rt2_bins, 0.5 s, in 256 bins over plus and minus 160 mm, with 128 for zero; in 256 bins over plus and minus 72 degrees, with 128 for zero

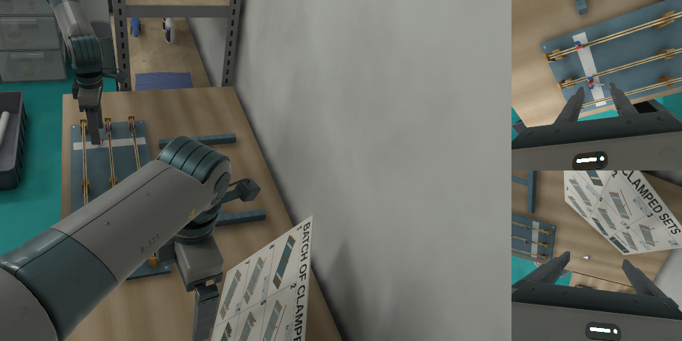R 396 -494 302, 0 0 -100, 0 -100 0, 128. L 367 212 61, 0 -1 -100, -28 -96 1, 61. Base. Camera 271 -829 917, 38 62 -69, 90 -41 14

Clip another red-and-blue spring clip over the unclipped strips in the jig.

0 128 128 128 128 128 128 0 128 128 124 128 128 128 133 128 128 128
